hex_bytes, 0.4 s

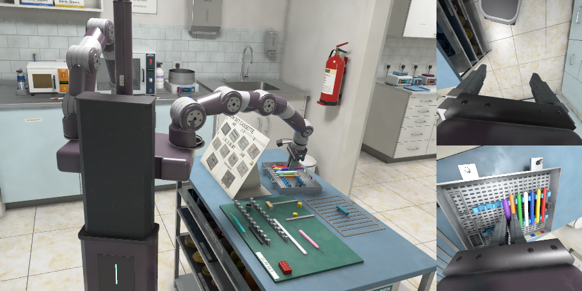R 389 693 1573, -8 96 28, -23 -29 93, 11. L -405 577 1578, 0 100 0, -100 0 4, 94. Base. Camera 776, 2 36 93, 100 -7 0

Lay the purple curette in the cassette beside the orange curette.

7EE81992D7E97EC852FF2800800800800800800000800800800
